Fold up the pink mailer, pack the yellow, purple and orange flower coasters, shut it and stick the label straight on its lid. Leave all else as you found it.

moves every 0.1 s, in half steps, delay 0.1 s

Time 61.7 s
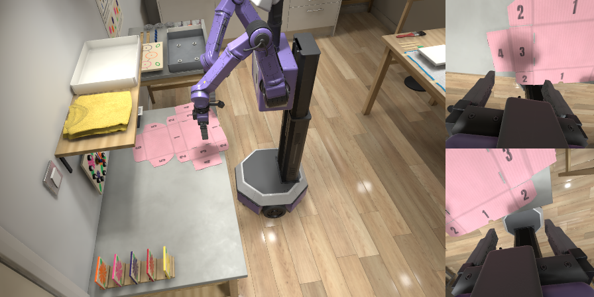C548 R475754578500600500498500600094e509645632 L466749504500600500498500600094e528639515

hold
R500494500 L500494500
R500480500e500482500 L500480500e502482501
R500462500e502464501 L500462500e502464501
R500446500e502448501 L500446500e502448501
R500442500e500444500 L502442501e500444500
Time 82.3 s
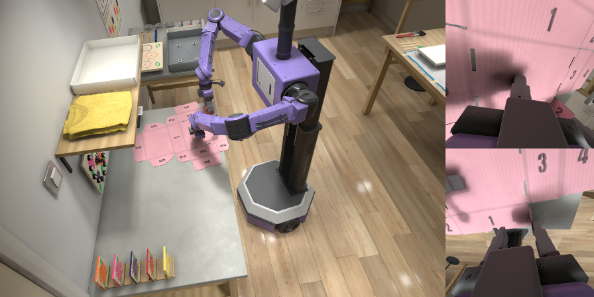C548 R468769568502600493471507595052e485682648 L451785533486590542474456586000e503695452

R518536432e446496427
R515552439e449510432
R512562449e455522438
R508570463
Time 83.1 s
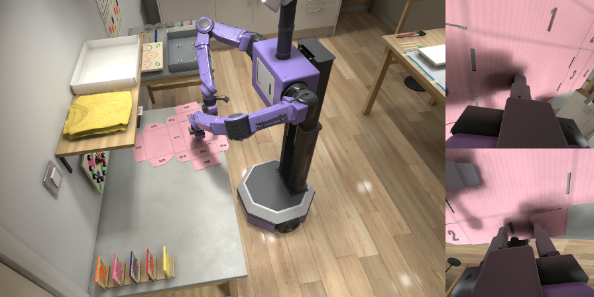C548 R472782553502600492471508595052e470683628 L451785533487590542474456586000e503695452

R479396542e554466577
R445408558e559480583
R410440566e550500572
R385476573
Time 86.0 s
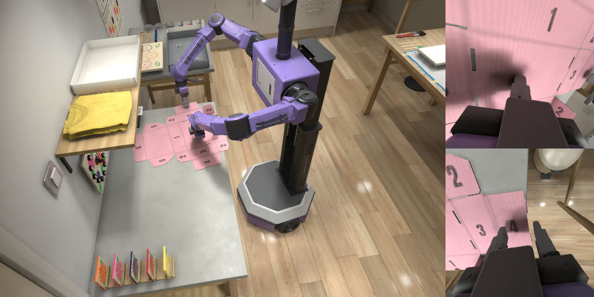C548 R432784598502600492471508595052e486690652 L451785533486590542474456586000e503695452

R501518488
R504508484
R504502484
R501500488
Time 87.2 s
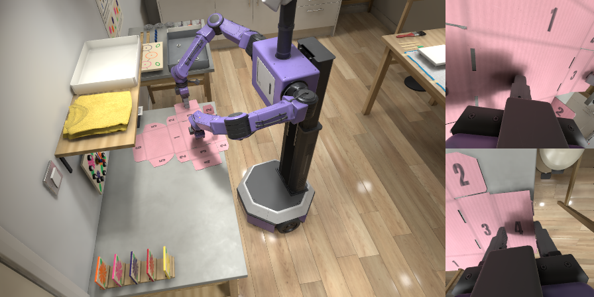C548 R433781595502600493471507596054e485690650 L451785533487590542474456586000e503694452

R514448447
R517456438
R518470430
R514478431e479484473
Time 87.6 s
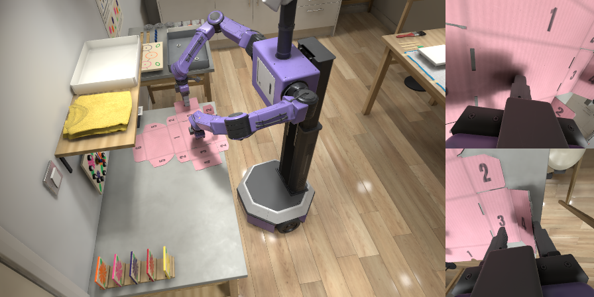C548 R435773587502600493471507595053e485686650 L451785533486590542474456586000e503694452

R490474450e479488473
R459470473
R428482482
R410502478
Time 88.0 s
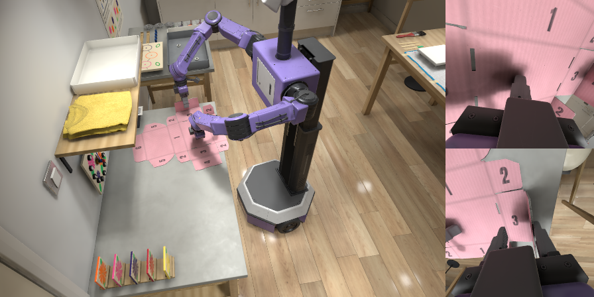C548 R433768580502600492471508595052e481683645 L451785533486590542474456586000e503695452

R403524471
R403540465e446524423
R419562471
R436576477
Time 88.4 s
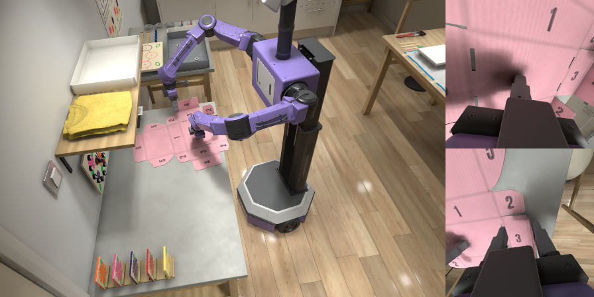C548 R418771575503600492471508595052e474684635 L451785533486590542474456586000e503695452

R461564488
hold
R492516499
hold
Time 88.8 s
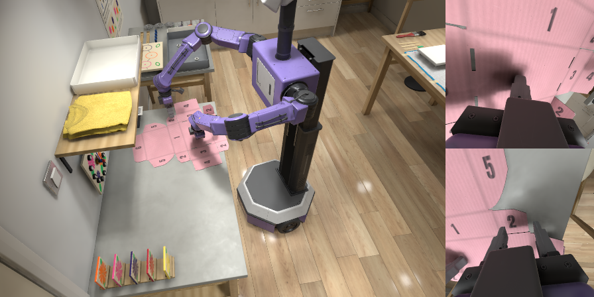C548 R412780573503600492471509595052e468689626 L451785532487590542474456586000e503695452

hold
hold
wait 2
R496502504
hold
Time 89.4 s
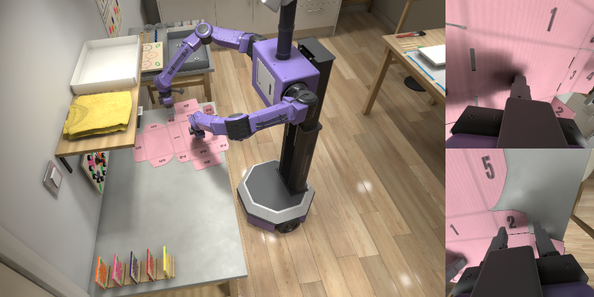C548 R412780573502600492471508595052e468690626 L451785532487590542474456586000e503695452

hold
hold
hold
R498522498
R498540496
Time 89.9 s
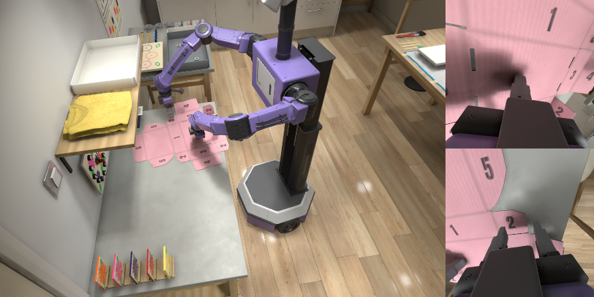C548 R412780573502600492471508595052e468690627 L451785532487590542474456586000e503695452

R501546494
R499534492
R501518488
R502508484
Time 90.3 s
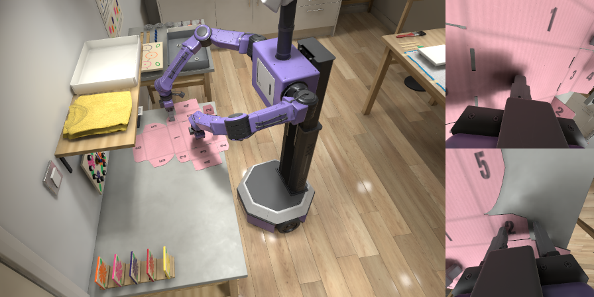C548 R412786572502600492471508595052e467692625 L451785532487590542474456586000e503695452

R504504484
R502502486
R501498490
R499492494
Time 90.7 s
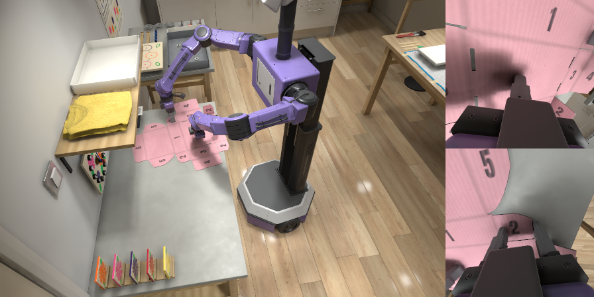C548 R413786570502600492471508595052e467692623 L451785533486590542474456586000e503695452

R498484496e503498508
R499474494
R499466488
R502456482
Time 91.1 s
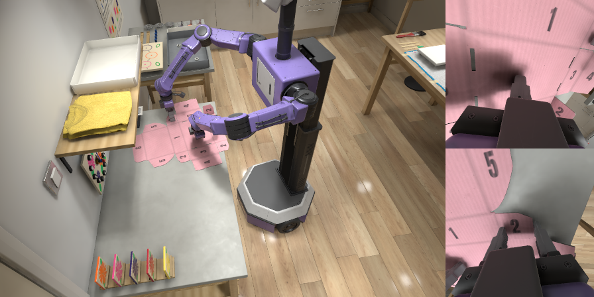C548 R413784570502600492471508595053e467691624 L451785533487590542474456586000e503695452

R505450472
R508446463
R512450451
R515456439
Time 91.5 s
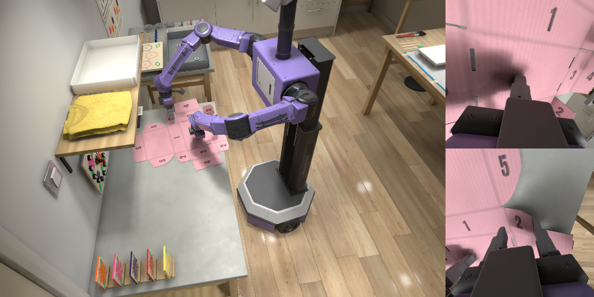C548 R414775566502600493471508595053e468687624 L451785532486590542474456586000e503695452

R518468432e493486473
R520480426
R521494424
R521508424
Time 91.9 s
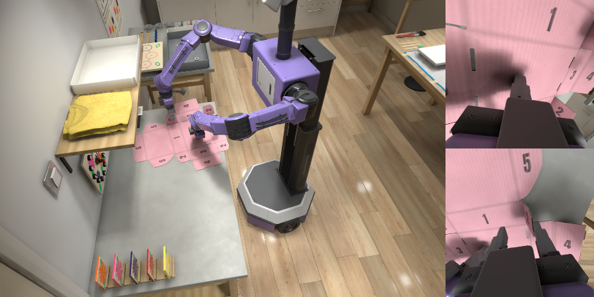C548 R417769556502600493471507595052e467683620 L451785532486590542474456586000e503695452

R519524426
R518540432
R515554439
R512566451e488538460
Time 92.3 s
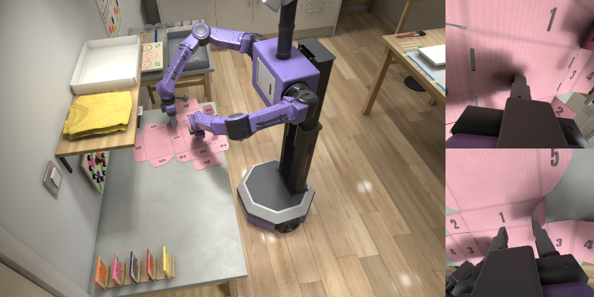C548 R421772544502600492471508595051e465683611 L451785532486590542474456586000e503695452

R508572465e490540465
R505564476e493538475
R501528488
R498484500 L500516502
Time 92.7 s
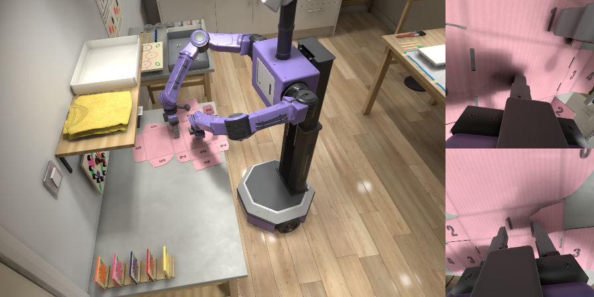C548 R423782538502600492471508595052e463689605 L451785532487590542474456586000e503695452

R490430521 L500506500
R487398541498496500500e516448554 L500494500
R501414544491472505500e519462577 L500476500e505492491
R520448538485444510500e522488589 L497460494498502500540e506482487
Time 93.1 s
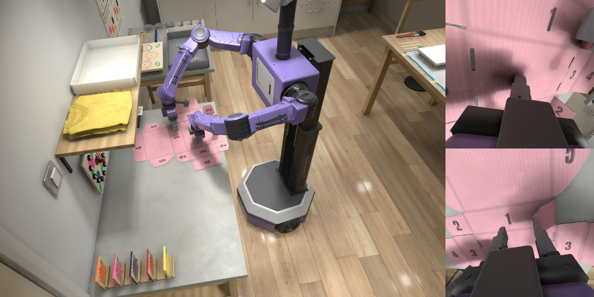C548 R421772542502600491470509595052e464685608 L451785532487590542474456586000e503694452

R539484531480422516500e524510591 L488456460490502497540e508472481
R545500525480412518500e524524589 L477464421481500494540e512470481
R548512520478410518500 L468476394473500491522e510476483
R549518516478410518540 L461484381471500491500
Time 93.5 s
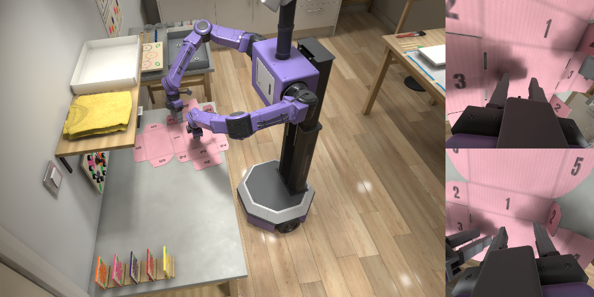C548 R427768547499598481434514574052e468684622 L449779526489592536473462589051e504691449

R549524510478410518540 L455494378469500490500
R549526508478410520531 L451502378469500490500
R550530504478410520500 L447514381467500490500
R548532501478410520500 L448518389469500490500e490516521
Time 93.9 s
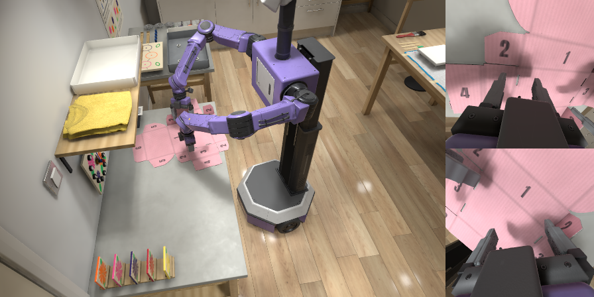C548 R435772548502595469406512531094e472690633 L442778506494598520472479594052e505688448

R548536501478410518500 L461516421477500493500
R546534501478414518500e517544524 L479510455
R534524502485436512500
hold
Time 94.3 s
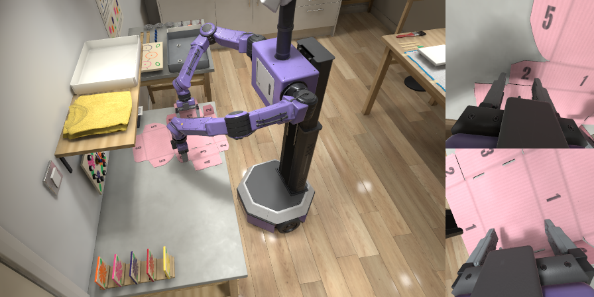C548 R442777549510591461402503481094e475696639 L436780494498600509471491595052e504691451

hold
hold
hold
hold
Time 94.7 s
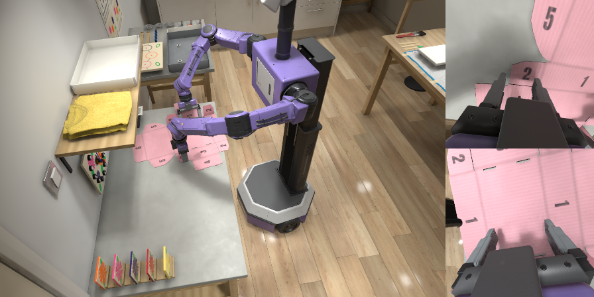C548 R444778549512591460404500471094e475699640 L436780493498600508471491595052e504691451

hold
hold
R502498498
hold
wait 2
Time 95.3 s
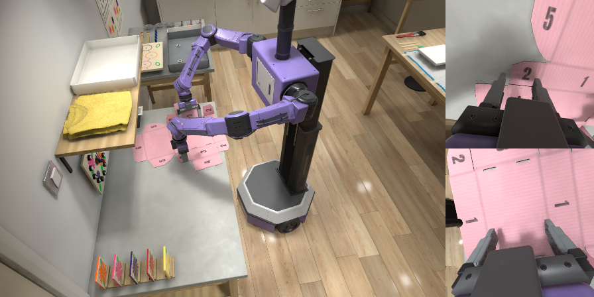C548 R444778549512591460404500471094e475699640 L436780494498600508471491595052e504691451

R502522500 L500520500
R502542498 L500538500
R502556498 L500544502
R500550498 L500534504
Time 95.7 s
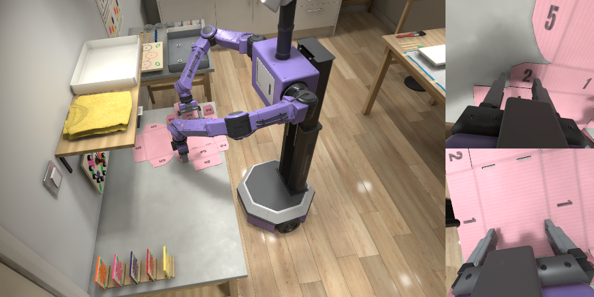C548 R445782548512591460404500471094e475700639 L436783494498600508471491595052e503692451

R500534500 L497516512
L496506518
L496504518
L494504513
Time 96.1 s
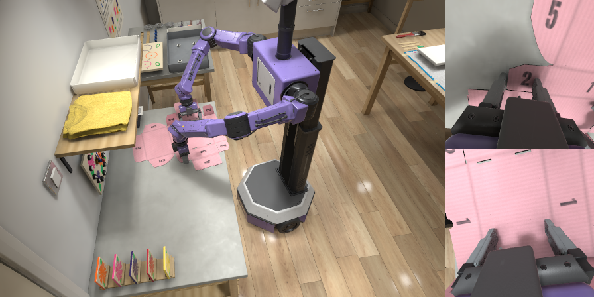C548 R444785548512591460404500471094e474701638 L436786495497600508471492595053e502694453

L495498509
L495492507
L495484507
L495474509
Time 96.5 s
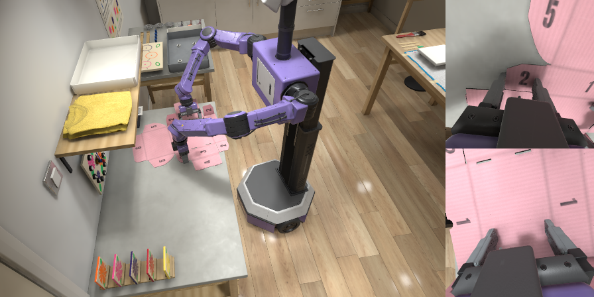C548 R444785548512591460404500471094e474701638 L436786496498600507471492595054e502694454

L492464513e500486498
L492454521e504478498
L488448531502500504500e502472504
L487446541499500508500e501470508
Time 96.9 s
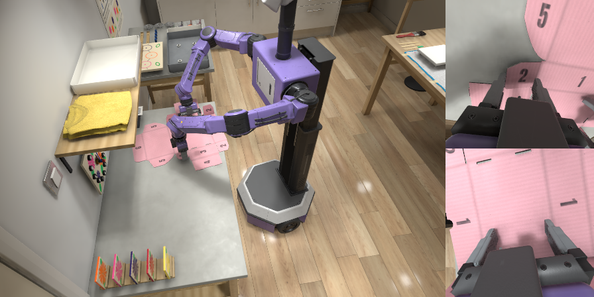C548 R444785548512591460404500471094e474701638 L435780497498600507471492595054e502692454

L484448553499500512500e498464520
L481456564498500514500e495472528
L478466572498500516500
L475480578498500516500
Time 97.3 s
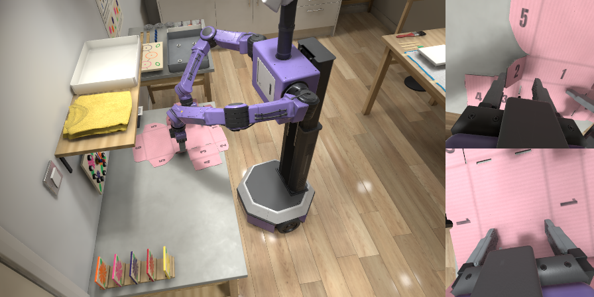C548 R444785548512591460404500471094e474701638 L433771504491599505471493596054e502686457

L475496580498500516500
L475512580498500516500
L476528574498500516500
L478542568498500514500
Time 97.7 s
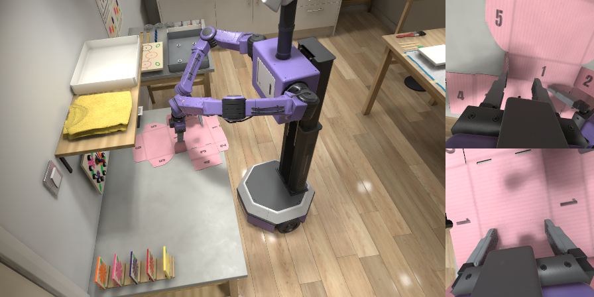C548 R444785548512591460404500471094e474701638 L429768517482598503472492596052e500684465

L479556558498500514500e488536551
L483568546499500512500
L486570537499500508500
L491564527
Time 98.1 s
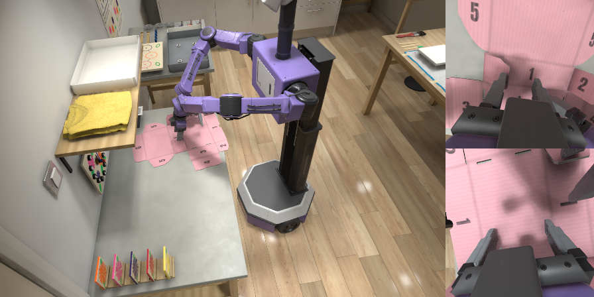C548 R444785548512591460404500471094e474701638 L427777526475597502473492596052e498688475

L494528513
L498484500
L502430478503500494500e506458464
R502518500 L515398457503500488500e513438437
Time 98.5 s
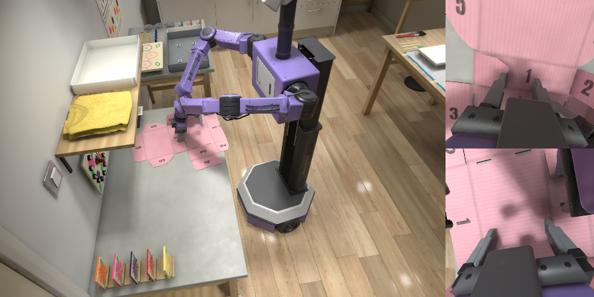C548 R444785548512591460404500471094e474701638 L426780528474597501473492596052e497692479

L549408441506500485500
L586440433506500485500
L613476424504500484500
L622498417504500484500e546448393
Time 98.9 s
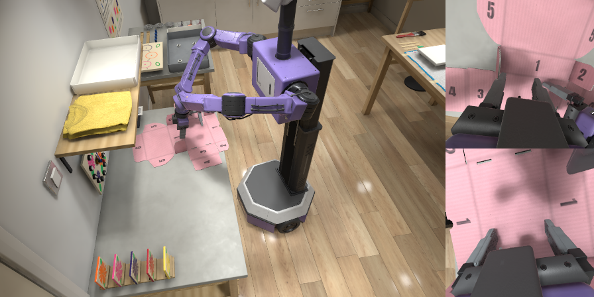C548 R444785548512591460404500471094e474701638 L435767519481598504473491596052e500681467

L615514406504500484500e551466391
L605528395504500484500e555486389
L595536388504500484500e556498396
L588546385504500484500e560508400
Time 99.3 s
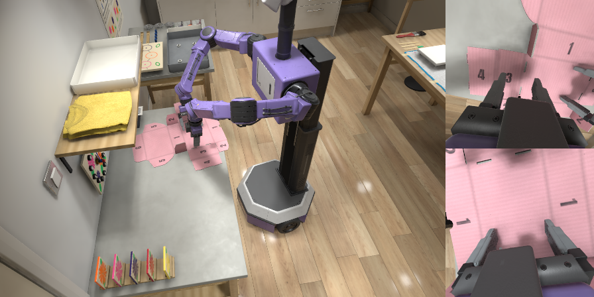C548 R444785548512591460404500471094e474701638 L453769504488599506472491596052e508674450

L575558386504500484500e554522412
L561568390504500486500e547534425
L539556422e532530449
L519534456501500494500
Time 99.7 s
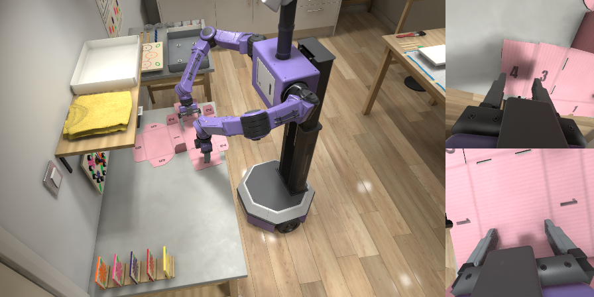C548 R444785548512591460404500471094e474701638 L465777487495600508471491595052e517676435

hold
hold
hold
L498502500500500498500
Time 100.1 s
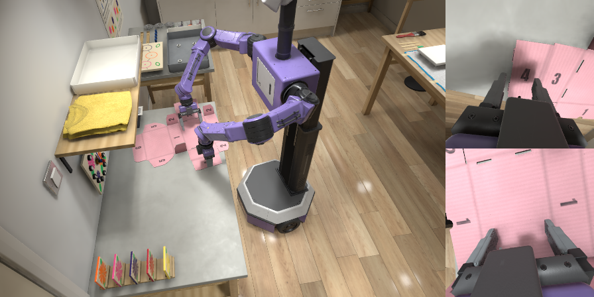C548 R444785548512591460404500471094e474701638 L466780483497600508471491595052e519679431

hold
L496512502
L494532501
L494542503
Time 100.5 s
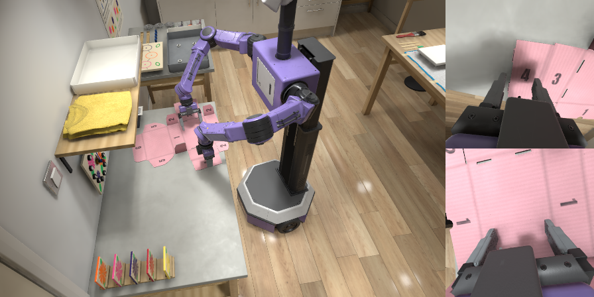C548 R444785548512591460404500471094e474701638 L466781483497600508471491595052e519679431

L496540504
L495524509
L494512515
L492504517
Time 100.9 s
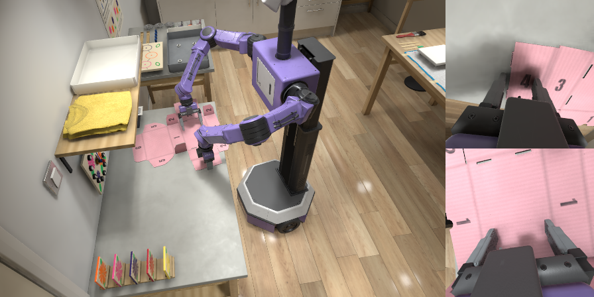C548 R444785548512591460404500471094e474701638 L466786484498600508471492595053e516682433

L492504519
L492502515
L493500511
L493494509e502504496
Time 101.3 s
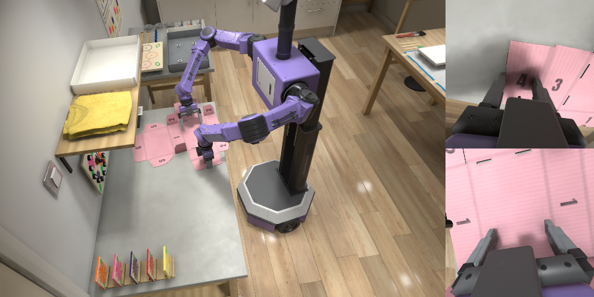C548 R444785548512591460404500471094e474701638 L466786486498600507471492595054e515681435

L493486511
L492474515
L490462519
L489452527
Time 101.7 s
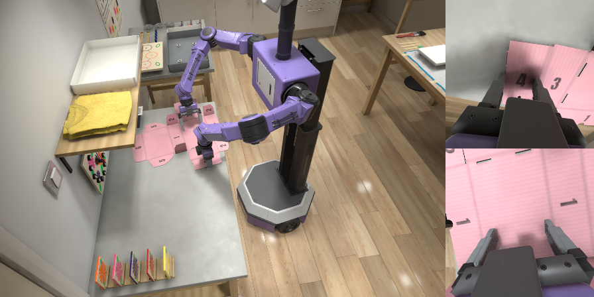C548 R444785548512591460404500471094e474701638 L465784486498600507471493595055e515681435

L488446535
L485444547e496476516
L481450558
L478462568
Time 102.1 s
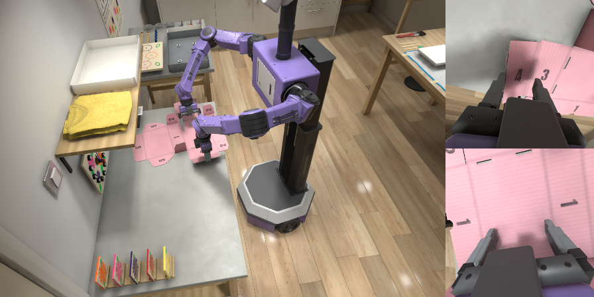C548 R444785549512591460404500471094e474701638 L464775490498600507471493595055e515676436

L475476576
L491482565
L517478542e501484508
L552482524e520478484
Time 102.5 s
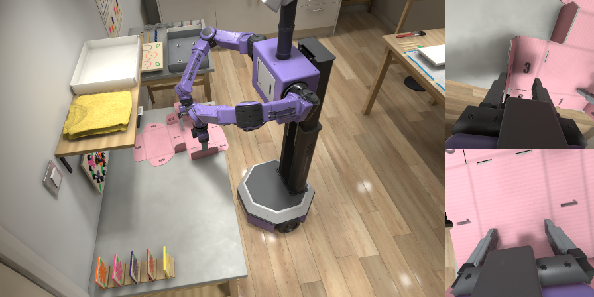C548 R444785549512591460404500471094e474701638 L461769501498600507471493595053e512673443

L576492519e524474481
L590512524e517476490
L595530531e506484503
L585548530e492496513
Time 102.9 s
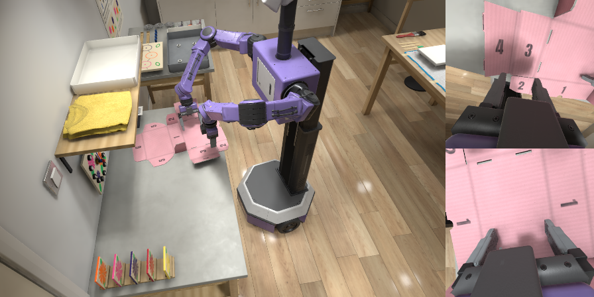C548 R444785549512591460404500471094e474701638 L474769504497600508471491595052e515670441

L570570524e480514520
L545570515e475522521
L523550509
L508524503
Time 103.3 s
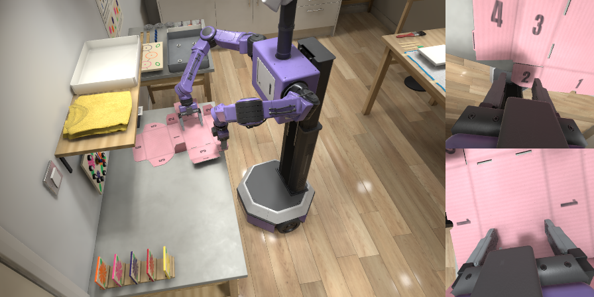C548 R444785549512591460404500471094e474701638 L485778508497600508471491595052e512670444

hold
hold
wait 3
L494502499
L492502497
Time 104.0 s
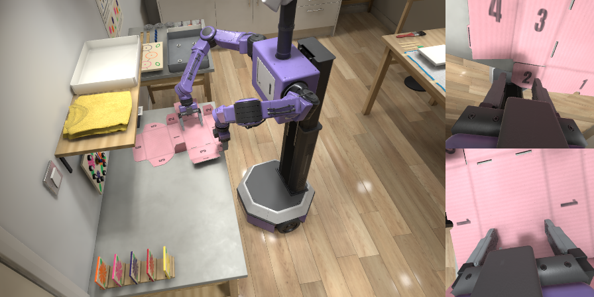C548 R444785549512591460404500471094e474701638 L486780508497600508471491595052e511671445

hold
hold
hold
L498502500
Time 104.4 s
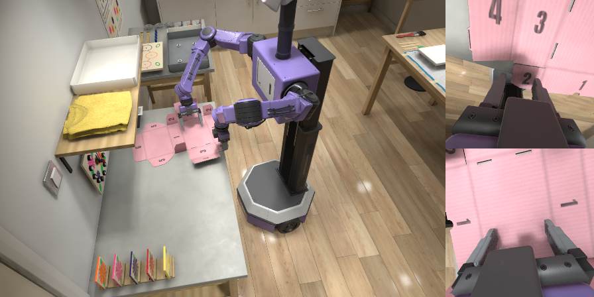C548 R444785549512591460404500471094e474701638 L485780508497600508471491595052e511672445

hold
L498506500
L498522504
L495540506
L495542507
L495532507
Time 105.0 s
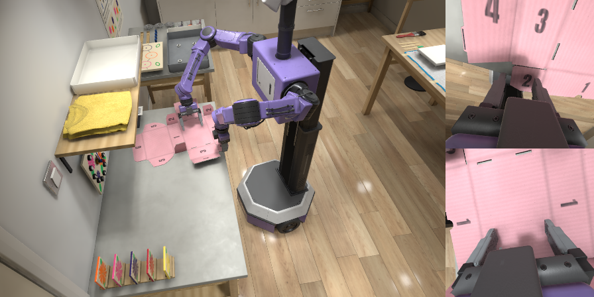C548 R444785549512591460404500471094e474701638 L485784509498600508471491595052e510673446

L495516511e491514509
L494508515
L494506517
L492504517
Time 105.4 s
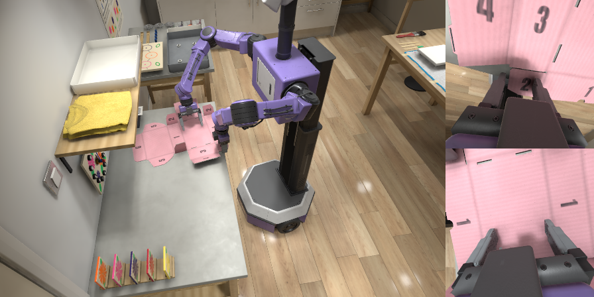C548 R444785549512591460404500471094e474701638 L485786510497600507471492595054e508675448

L492500513
L493494507
L495484507
L493474509
